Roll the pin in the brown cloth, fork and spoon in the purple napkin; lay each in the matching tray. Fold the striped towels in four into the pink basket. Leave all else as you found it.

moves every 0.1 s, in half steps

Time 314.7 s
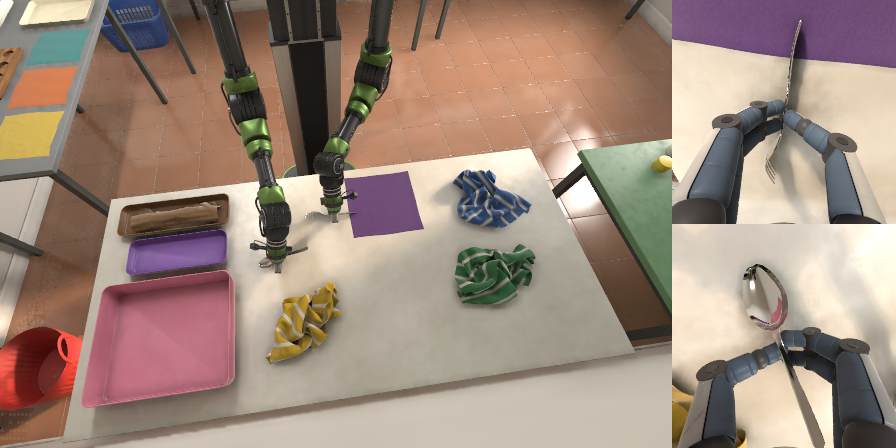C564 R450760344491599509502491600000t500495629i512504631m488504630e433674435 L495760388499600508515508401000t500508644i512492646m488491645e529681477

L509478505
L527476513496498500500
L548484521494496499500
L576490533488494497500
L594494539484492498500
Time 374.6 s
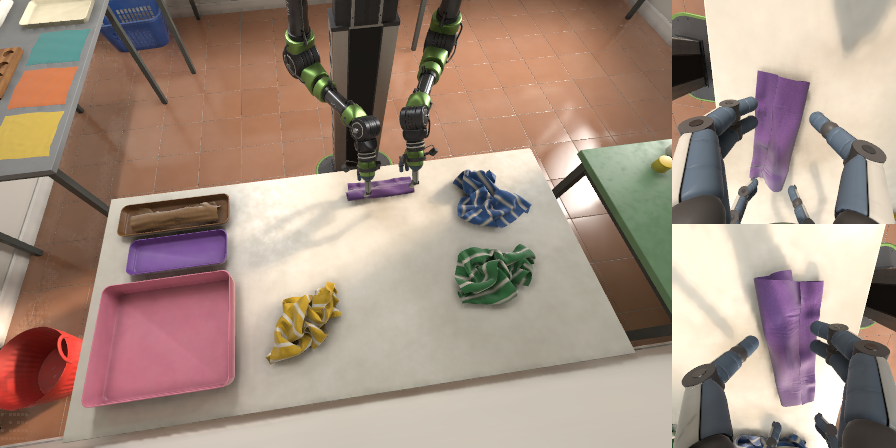C564 R524749412500600501485499599057t500463645i512537647m488536646e469681496 L564746420500600500523500403057t500537645i512463647m488463647e590680518

R526506500502498500500t500502500i500498500m500499500 L556474501500474498500t500496500i500503500m500502500
R524506500t500507499i500495499m500495499 L557474503500474498500t500499500i500501500
R524508500502500500500t500501500i500499500m500499500 L557474503500472498500
R524508500i500498500m500498500 L558476503500472500500t500499500i500501500
R524510500502498500500t500502500i500498500m500498500 L558476503500472500500t500501500m500501500
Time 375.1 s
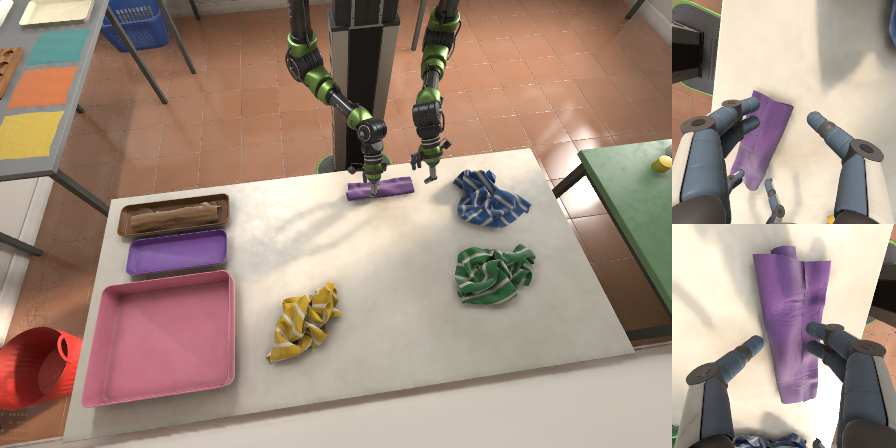C564 R530751411500600502485498599046t500469645i512532646m488532646e472682492 L578741420500600500543500410052t500535645i512466647m488465647e588680520

R522512502t500500501 L557476503500472500500t500499500
R522512502t500503500i500498500 L554474501500472498500m500501500
R520512502t500499500i500499500 L550476501500474498500
R516512501 L542480502500480498500
R510510501t500499500 L532484503500484500500
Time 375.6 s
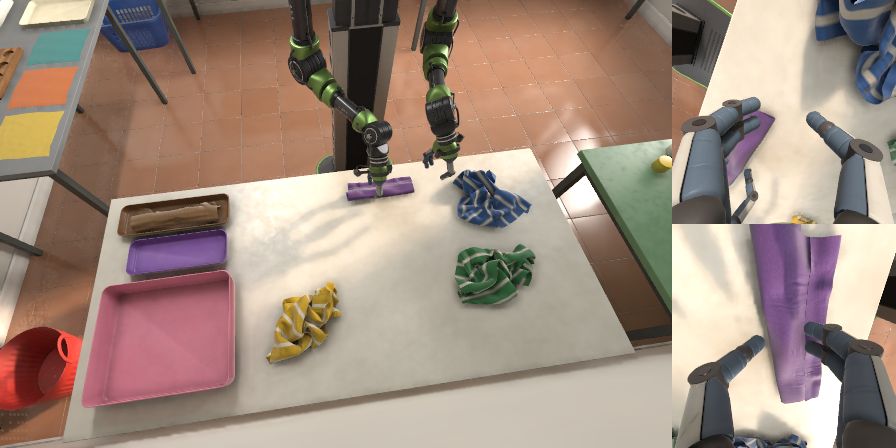C564 R535754411499600503484497599044t500469645i512530646m488531646e474682489 L589736420500600500559500420051t500534646i512466647m488466647e586680520

L518490502
R502500502
hold
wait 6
R500500502t500501500 L498498502
Rt500506499i500496500m500496500
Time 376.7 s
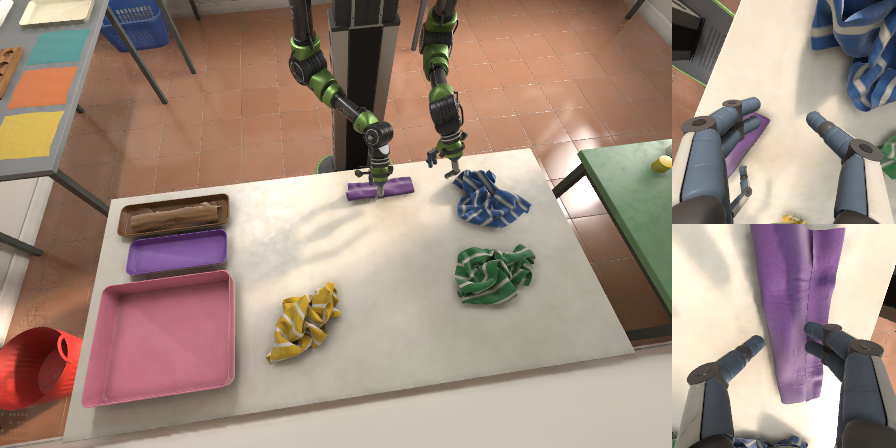C564 R535754411499600503484497599044t500469645i512530646m488531646e475682489 L591735420500600500563500422051t500534646i512466647m488466647e586680520

R504502500t500504500
R504502500502500500500m500496501
R506504499t500502500i500498500m500498500
R504506500t500501501m500498501
R502508500t500503500i500497500m500497500
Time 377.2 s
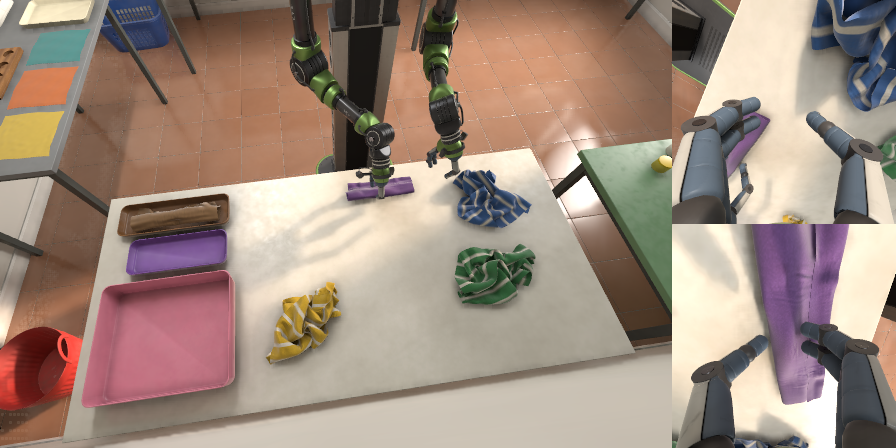C564 R536755411500600504484496599035t500474645i512526646m488526646e476682488 L591735420500600500563500422051t500534646i512466647m488466647e586680520

R500508500500498500500t500509498i500493499m500493499
R500510500t500499500i500500501m500499500
R500512502
R500512502i500503501
R498512502t500498501
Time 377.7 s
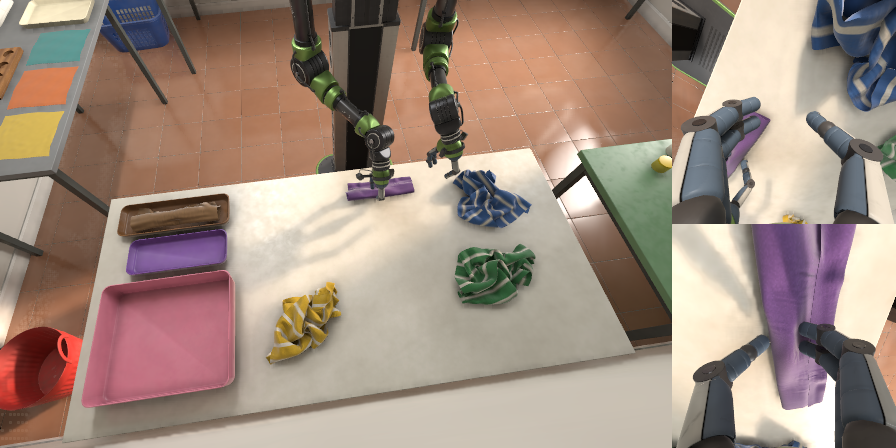C564 R536757411499600504483496598032t500475645i512524647m488524647e476682487 L591735420500600500563500422051t500534646i512466647m488466647e586680520

R498510502
R498510502
hold
R500504500m500501500
hold
